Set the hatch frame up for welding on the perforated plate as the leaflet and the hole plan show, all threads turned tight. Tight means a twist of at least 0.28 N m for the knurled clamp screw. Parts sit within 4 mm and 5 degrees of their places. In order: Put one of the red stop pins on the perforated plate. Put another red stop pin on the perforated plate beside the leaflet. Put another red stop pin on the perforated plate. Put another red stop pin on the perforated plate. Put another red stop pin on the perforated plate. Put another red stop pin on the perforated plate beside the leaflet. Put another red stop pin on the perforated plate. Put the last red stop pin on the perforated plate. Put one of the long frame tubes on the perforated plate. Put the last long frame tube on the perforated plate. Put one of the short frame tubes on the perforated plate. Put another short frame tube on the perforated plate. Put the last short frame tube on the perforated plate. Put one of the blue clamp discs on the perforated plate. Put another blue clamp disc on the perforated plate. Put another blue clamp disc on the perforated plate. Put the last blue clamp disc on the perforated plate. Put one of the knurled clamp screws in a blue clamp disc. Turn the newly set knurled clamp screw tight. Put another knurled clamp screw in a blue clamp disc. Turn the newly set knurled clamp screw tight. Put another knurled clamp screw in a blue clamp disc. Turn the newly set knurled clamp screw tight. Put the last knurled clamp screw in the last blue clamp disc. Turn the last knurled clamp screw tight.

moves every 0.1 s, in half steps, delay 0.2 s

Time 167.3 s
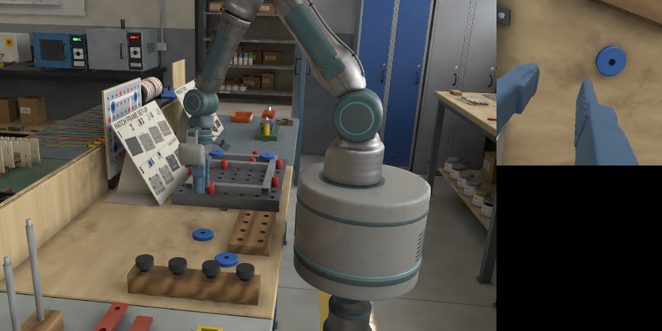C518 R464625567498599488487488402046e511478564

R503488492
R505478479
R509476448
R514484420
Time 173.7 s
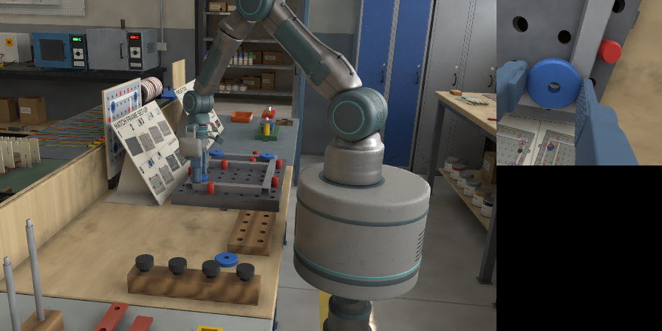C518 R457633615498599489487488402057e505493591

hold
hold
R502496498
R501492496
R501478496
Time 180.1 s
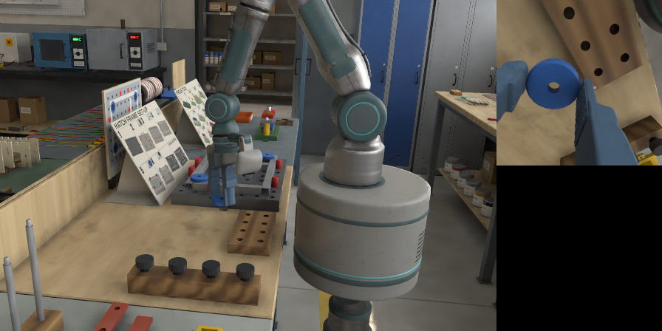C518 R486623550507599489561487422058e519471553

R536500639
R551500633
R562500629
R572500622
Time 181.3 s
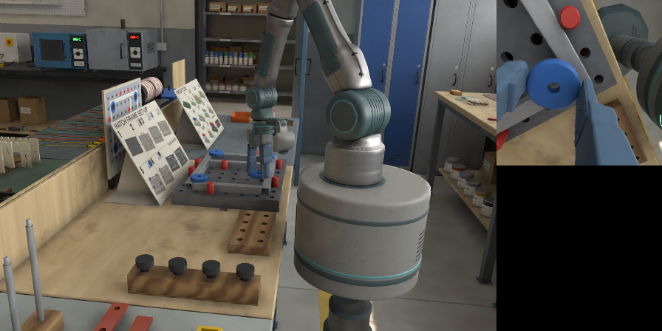C518 R512628611507599490561488422058e531475591

hold
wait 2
R500498497
hold
hold
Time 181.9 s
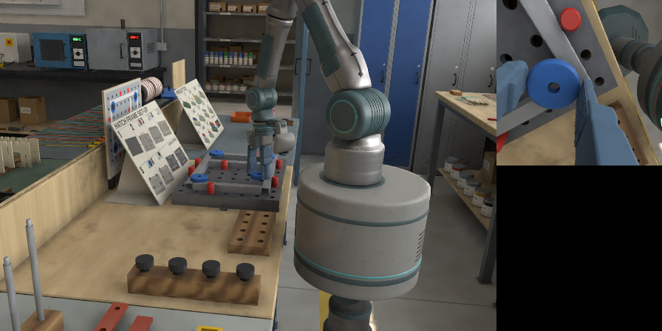C518 R512628611507599490561488422058e531475591

hold
R501508496502500501500
R501520496
R502526497502500501500
R501522498
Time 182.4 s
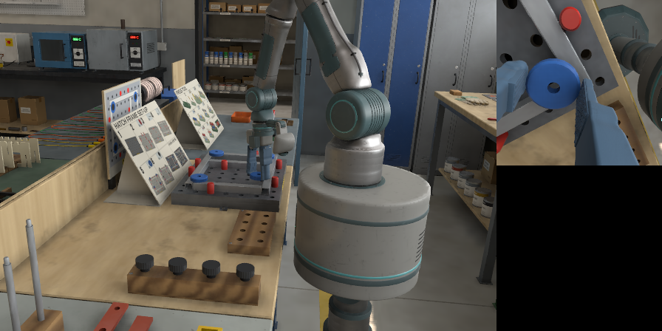C518 R512629610507599491561489422058e529477592

R502512497
hold
hold
R502502497501500498510
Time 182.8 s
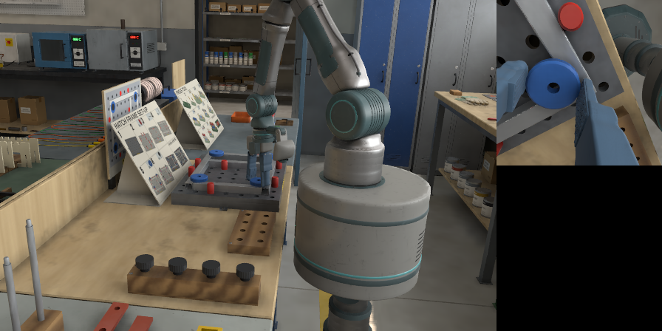C518 R512633610506599491561489421058e528479594

R502502497501500498508
R502502497500500500500
hold
hold
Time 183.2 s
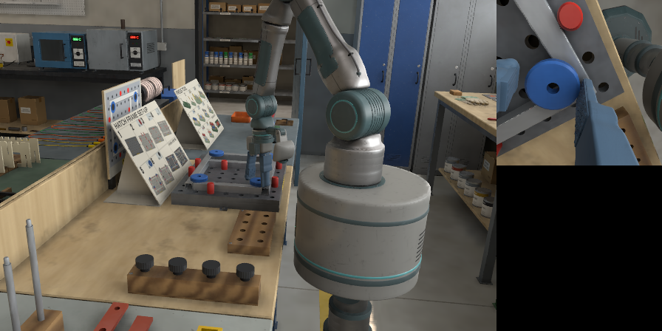C518 R512634610507599492561489421066e527479594

R502494497
R502490494
R502476494
R500460490
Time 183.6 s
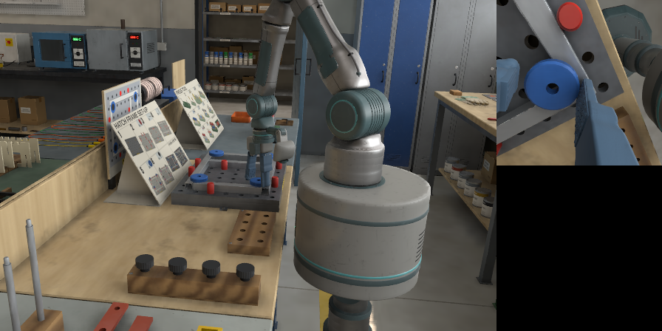C518 R512633610507599491561489422066e527479594

R487452472502496501500
R473456443502492501485
R457470412500486503500
R448482390499480502500
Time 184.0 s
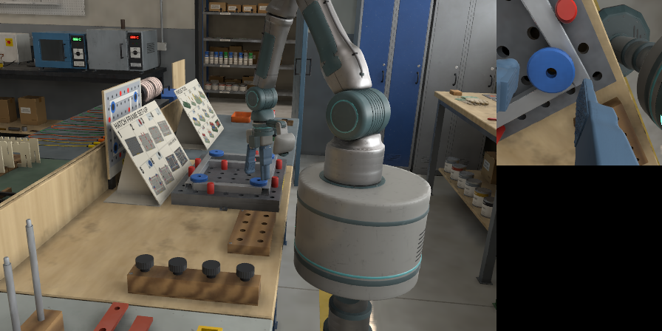C518 R510625605506600493563490423066e531473585

R441492378499476504500
R439496375499472504500
R439498375499470504500
R438498373498468504500
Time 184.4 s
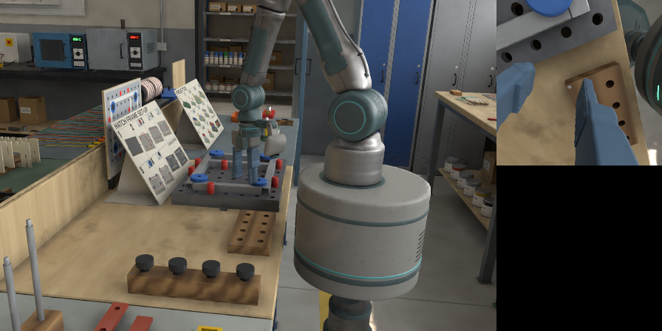C518 R498623582506600494574492433051e526470570

R439498372498466507500
R439498374497466507500
R439498376499464506500
R438498374498464505500
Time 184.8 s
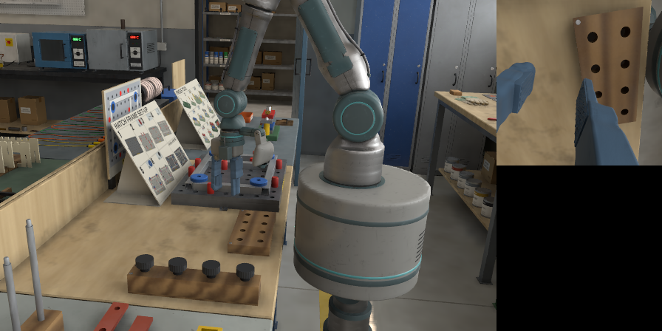C518 R486623557504600496588494452051e520471555

R439498374498464505500
R438498374498464505500
R437498376499466504500
R437498376499466504500
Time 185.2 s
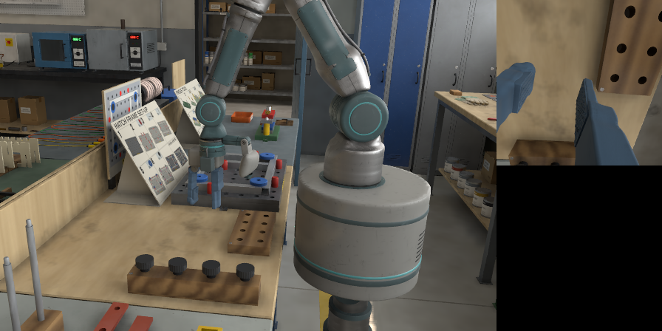C518 R474623532502600498597497475051e515474540

R439498375498468502500
R438498375498470502500
R440500376500472504500
R442502382500474504500
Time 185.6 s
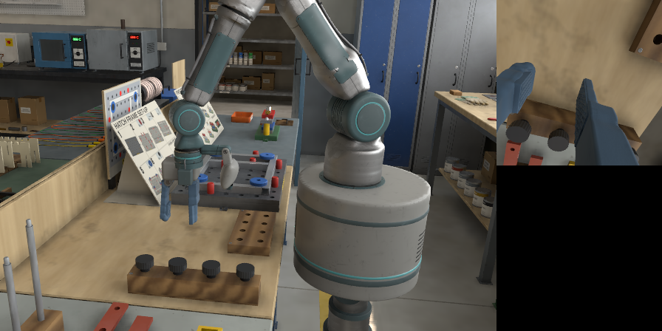C518 R461623508501600499600499497051e510480527

R450504395500478502500
R457506415498484502500
R473512447
R487516474
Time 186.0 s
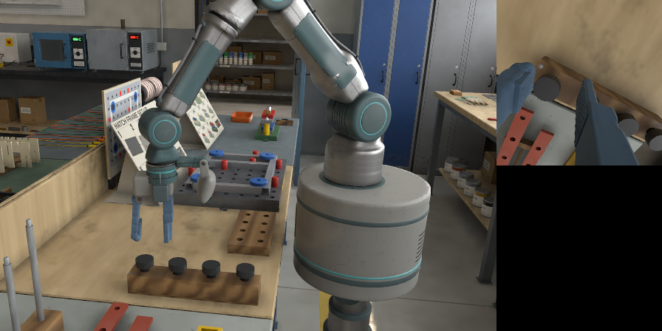C518 R451624486500600501599499512051e506487515

R499512494
hold
R502498500
hold
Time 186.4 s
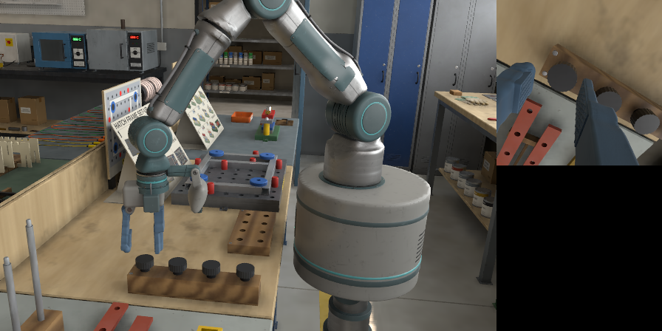C518 R449626483500600500599500513051e504490513

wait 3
R504496503
hold
R504496503
hold
hold
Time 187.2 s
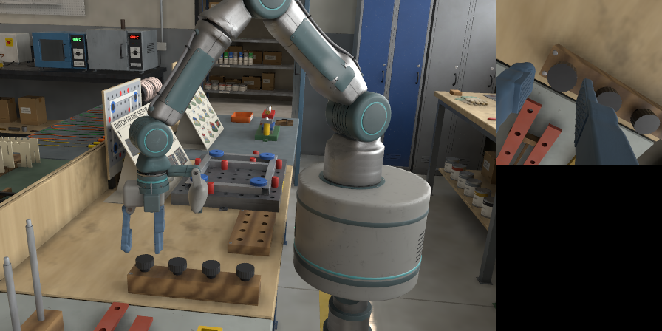C518 R449626483500600500599500513051e504490513

R502518502
R500540502
R498550502
R496540499500500500478
R500520500
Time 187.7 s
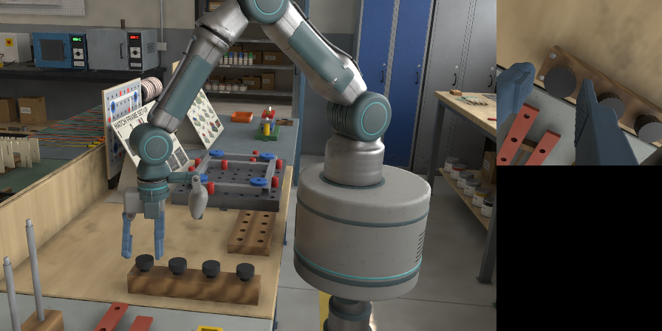C518 R448633483500600500599500513051e501494512

hold
hold
R502498502
hold
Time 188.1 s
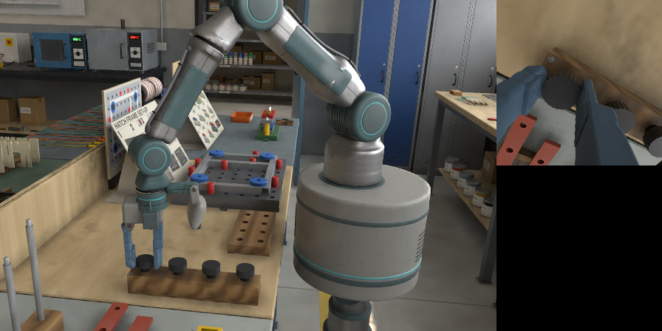C518 R448636483500600500599500513038e499496511

R502494500
R502474500
R502448500
R504418503
R503402504
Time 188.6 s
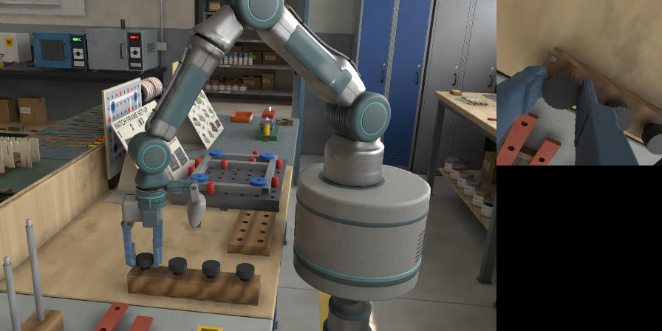C518 R448633483500600500599500513038e500495511

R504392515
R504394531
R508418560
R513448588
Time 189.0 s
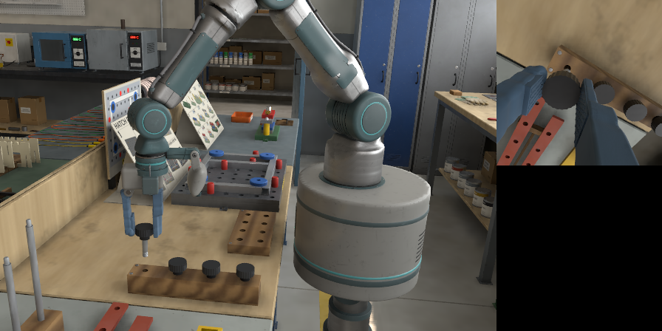C518 R448612486500600500599501513038e511482518

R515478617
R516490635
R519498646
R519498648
